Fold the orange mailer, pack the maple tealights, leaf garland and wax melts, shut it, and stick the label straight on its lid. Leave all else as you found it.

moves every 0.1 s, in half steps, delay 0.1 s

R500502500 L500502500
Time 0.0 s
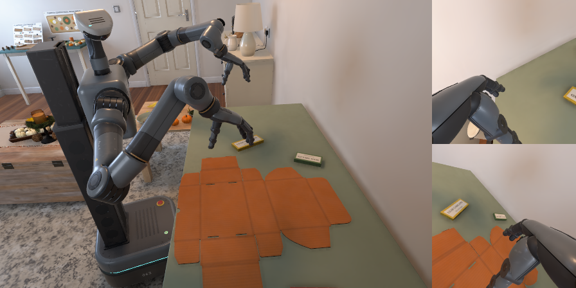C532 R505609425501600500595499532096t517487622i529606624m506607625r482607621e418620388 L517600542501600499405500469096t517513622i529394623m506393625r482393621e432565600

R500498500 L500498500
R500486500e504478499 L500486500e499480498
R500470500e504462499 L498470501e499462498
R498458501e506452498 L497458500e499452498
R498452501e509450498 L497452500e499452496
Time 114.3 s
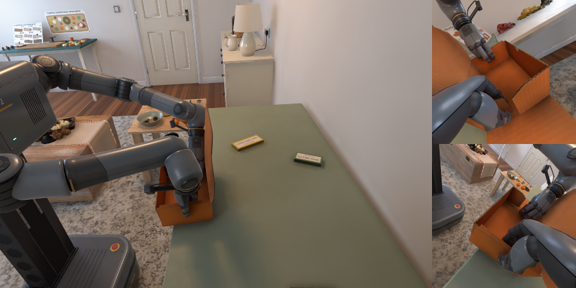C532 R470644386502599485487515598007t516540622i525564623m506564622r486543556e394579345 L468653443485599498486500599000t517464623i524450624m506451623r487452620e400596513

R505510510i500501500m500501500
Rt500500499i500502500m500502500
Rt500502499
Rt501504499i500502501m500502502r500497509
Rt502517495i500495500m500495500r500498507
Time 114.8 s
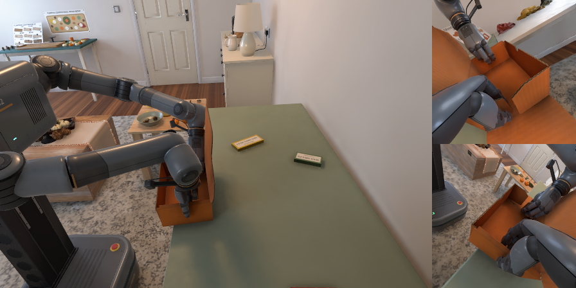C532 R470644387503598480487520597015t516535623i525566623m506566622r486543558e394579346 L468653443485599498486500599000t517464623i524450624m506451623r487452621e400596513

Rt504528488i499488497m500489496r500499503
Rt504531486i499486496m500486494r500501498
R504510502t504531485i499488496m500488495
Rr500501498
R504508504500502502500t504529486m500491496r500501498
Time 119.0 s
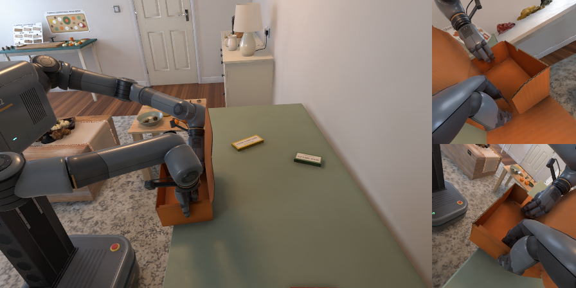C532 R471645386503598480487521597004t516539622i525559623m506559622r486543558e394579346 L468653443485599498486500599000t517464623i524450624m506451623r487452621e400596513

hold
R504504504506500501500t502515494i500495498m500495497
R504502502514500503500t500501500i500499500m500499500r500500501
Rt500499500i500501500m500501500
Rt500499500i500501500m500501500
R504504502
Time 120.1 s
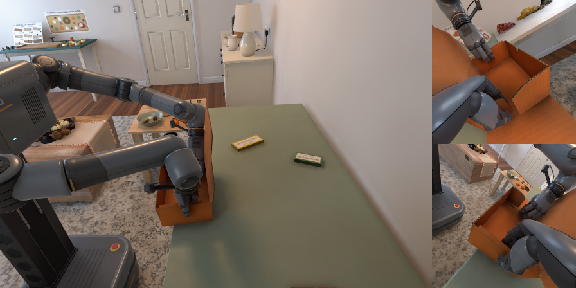C532 R470644387502599486487514598005t516537623i525559623m506559623r487542562e394580345 L468653443485599498486500599000t517464623i524450624m506451623r487452621e400596513

R504504504502500502500i499489496r500501498
Rr500501498
Rr500501498
Rm500488494r500500498
hold
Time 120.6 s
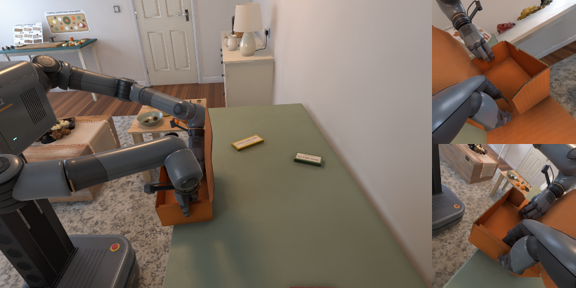C532 R470644386502599486487514598003t516539623i525559623m506558623r486543558e394580345 L468653443485599498486500599000t517464623i524450624m506451623r487452620e400596513

hold
R502516502502500502500t504526488i499490496m500490495r500500499
R500528500506502501500t504524490i499491497m500491496e500500496
R498536500506502501500t503522490i499492497m500492496
R498544498506502503500t503521491i499493498m500493497
R498544496i500494498
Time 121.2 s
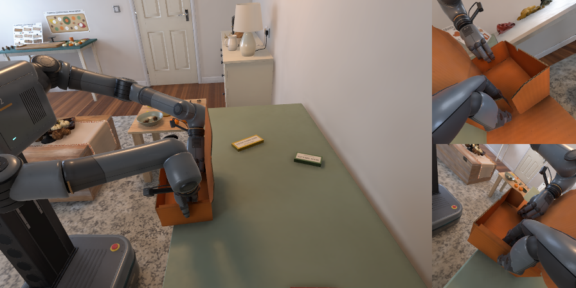C532 R470645387503599490488510599003t516538623i525558623m506558622r486543556e393580345 L468653443485599498486500599000t517464623i524450624m506451623r487452621e400596513

R498544496t504522492
Rt504522492i500496499m500495499
Rt504521492
hold
Rm500496499
hold
Rt503521492
Rt503520493i500497499m500497499
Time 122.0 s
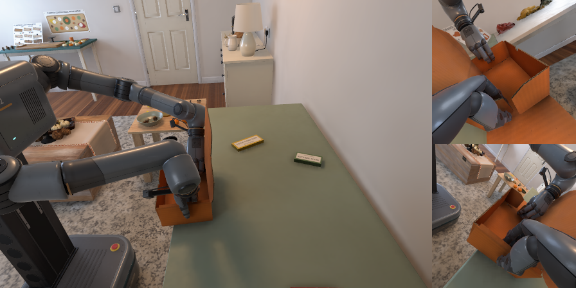C532 R470645387504600491488509599004t516536623i524557623m506556622r486543555e393581344 L468653443486599498486500599000t516464623i524450624m506450623r487452621e400596513

R498546496499502506500t503518494i500498499
R498550496497502506500t503517494i500499499m500498499
Rt502516495i500499500
R497548494m500499500
Rt502515495i500499500
hold
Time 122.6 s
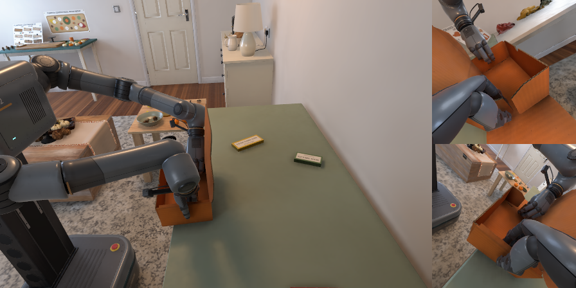C532 R470646387505599489488511599005t516535624i524557623m506556622r486543554e393581344 L468653443486599498486500599000t516464623i524450624m506450623r487452621e400596512

Ri500500499m500499500
hold
hold
Rt502513496i500501501m500501500
Rt502512496
Rt502511497i500501501
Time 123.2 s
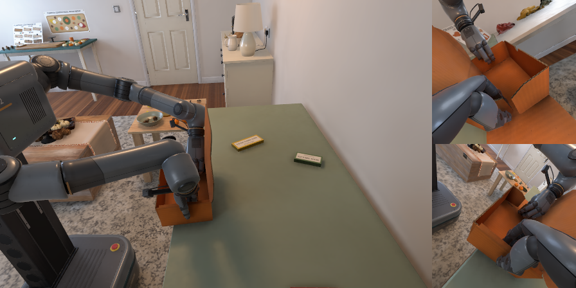C532 R470646387505599489488512599006t516535624i525558623m506558623r486543553e393581344 L468653443486599498486500599000t516464623i524450624m506450623r487452621e400596512

hold
Rt501511497
hold
Rt501511497
Ri500501500
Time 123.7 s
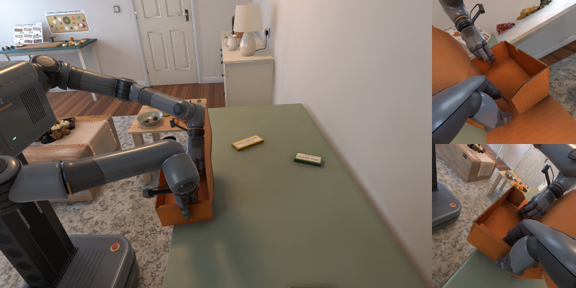C532 R470646387505599489488511599008t516534624i525559623m506558623r486542553e393581344 L468653443486599498486500599000t516464623i524450624m506450623r487452621e400596512

hold
hold
Rm500500501
Rt501509498r500500502
R497544492505502510500t500504499m500499500r500500501
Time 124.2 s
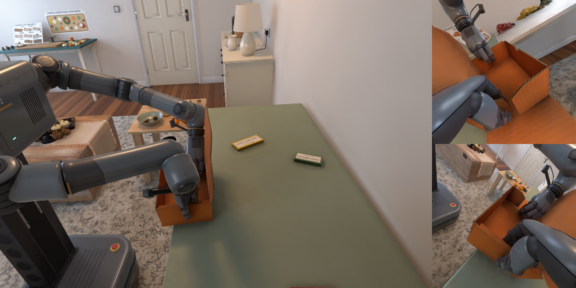C532 R470646387505599489488511599009t516534624i525560623m506559623r486542553e393581344 L468653443485599498486500599000t516464623i524450624m506450623r487452621e400596513

R497542490511502511500t500499500m500500499r500500501
R499540488511502511500i500501500m500501499r500500501
Rt500501499i500502500m500502499
R499538486t500501499i500503500m500503500r500500501
Rt501502499m500501500r500500502
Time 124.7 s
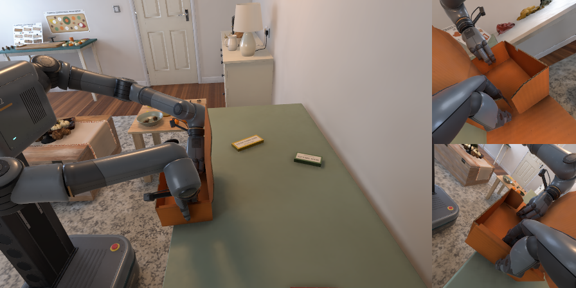C532 R470647388504600495488506599016t516529624i525562624m506561622r486542551e393582345 L468653443485599498486500599000t516464623i524450624m506450623r487452621e400596513

R499526486503502508500t501495499i501509500m500508501r500500506
R499510486505502508500t501492499i501512501m500513502r500501510
R499498488507504507500t501491499i501510501m500514501r500500513
R499488494509502507500t500496500i500504501m500510501r500499516
R502492500m500504500r500500515
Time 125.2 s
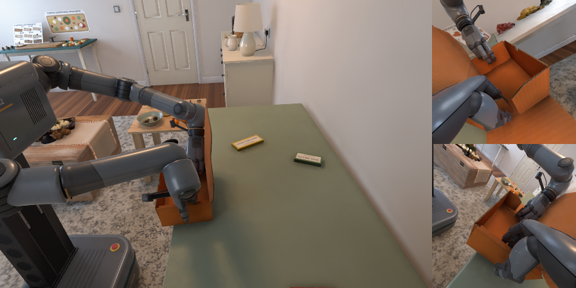C532 R469644387501600499488501599039t517520623i526575625m506577624r487541563e392582343 L468653443485599498486500599000t516464623i524450624m506451623r487452621e400596513

Rt500502500i500498500m500497500r500501511
Rm500494500r500500504
Rt500501500
Rm500499500r500499498
R504514500496500500500t500503500m500501500r500499496
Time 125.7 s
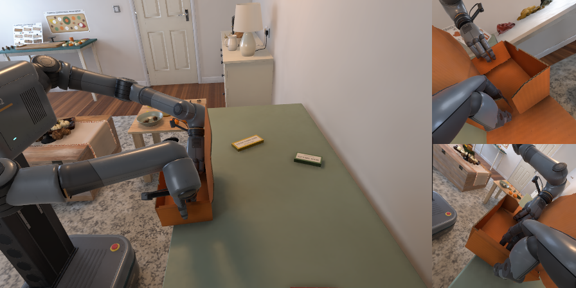C532 R469642387500600500488500599035t517522623i526574625m506573625r487541571e392581343 L468653443485599498486500599000t516464623i524450624m506450623r487452621e400596513

R504518502490500499500r500499496
R504518502486502499500t500503500
R504518500486502499500t500503500
R504516500t500503500
Rt500503500r500500501
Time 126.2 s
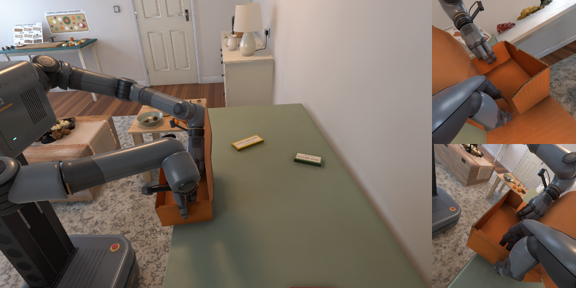C532 R469644388502600490489510599032t517526623i526574625m506574625r487540566e393581344 L468653443485599498486500599000t516464623i524450624m506450623r487452621e400596513

Rt500503500r500500501
hold
Rt500501500i500498500m500498500
Rt501513496i499491498m500492498r500500499
Rt503525491i499486497m500487496r500500497
Rt503530488i499484496m500486495r500500497
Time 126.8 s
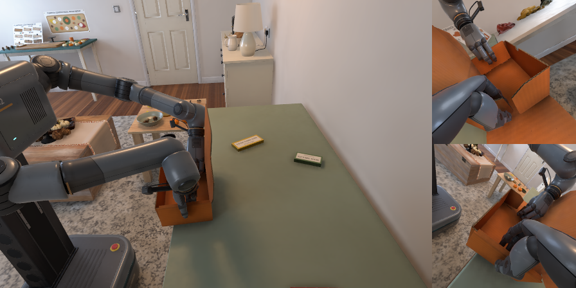C532 R469644388502599490489510599024t517529623i526570624m506570624r487541565e393581344 L468653443485599498486500599000t516464623i524450624m506450623r487452621e400596513

R506510497500500502500i499490497m500492497r500500497
Rt504530487i499492498m500494499r500501498
R504512504t504529487r500501498
R505514506i499492498m500495499r500501498
Rt504528488m500495499
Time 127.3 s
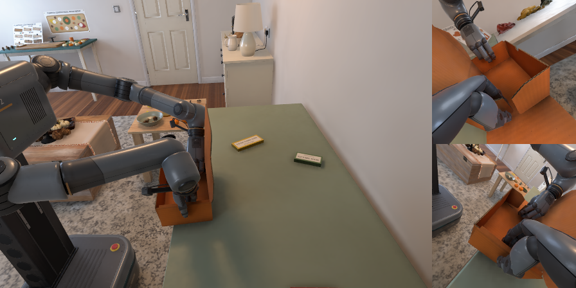C532 R469645387502599489488511599007t517537621i525560622m506560621r486544559e393581344 L468653443485599498486500599000t516464623i524450624m506451623r487452621e400596513

R503516508t504527488r500499499
Rr500499499
L498530502
Rr500499499
hold
Rr500499499
hold
Rr500499499
hold
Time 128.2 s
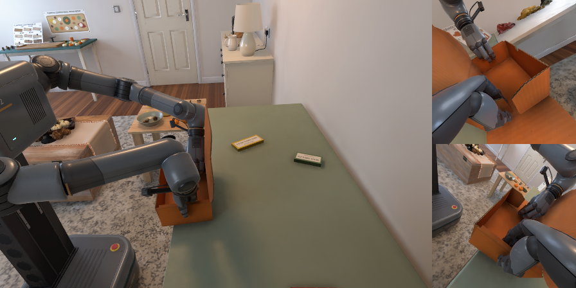C532 R469645386502599489489511599005t517538621i525559622m506559622r486544557e393581344 L468653443485599498486500599000t516464623i524450624m506451623r487452621e400596513

hold
R503512510500500502500
R503508508498500502500m500497499
R505506508496500502500
R505502508496500502500t504525488i500493498
Rm500496498
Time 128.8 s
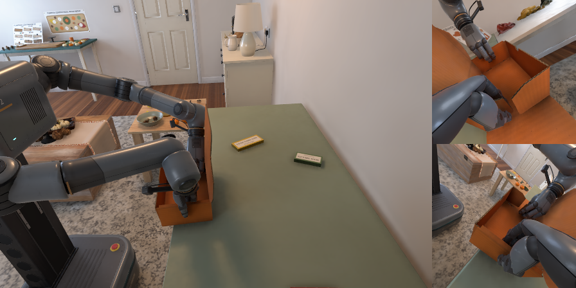C532 R469644386502599486489514598004t517539621i525560623m506560622r486544556e393580344 L468653443485599498486500599000t516464623i524450624m506451623r487452621e400596513

Rt503524488m500495498
Rt504527487i499489496m500492497
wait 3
R505506510494500499500t502514495i500494499m500496499
R505510512486500497500t500500499i500499500m500499500
Rt500499500i500501500m500501500e506484503
Rt500500499i500502500m500502500
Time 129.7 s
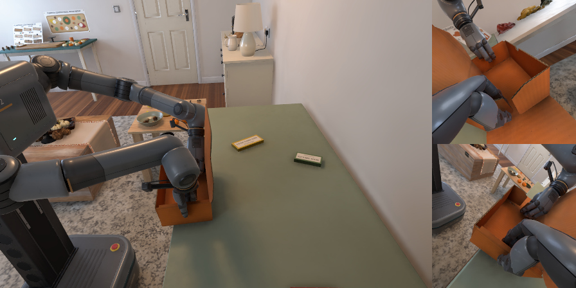C532 R469644386503598481489519597005t517538622i525560623m506560622r486543556e393579344 L468653443485599498486500599000t516464623i524450624m506450623r487452621e400596513

Rt500502499i500503500
hold
Rt501508499i500498500m500499501r500497509
Rt503520493i499491498m500493498r500497507
Rt504529487i499486495m500488495r500499502
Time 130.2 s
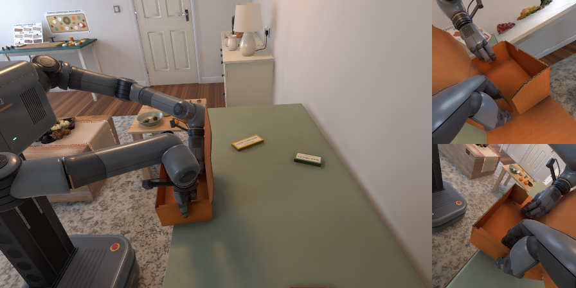C532 R469645387503598480489520597011t517534622i525562623m506562623r487542558e394578344 L468653443485599498486500599000t516464623i524450624m506450623r487452621e400596513

Ri499488496r500501498
Rt504529487m500491497
Rr500501498
Rr500501497
Rm500491496
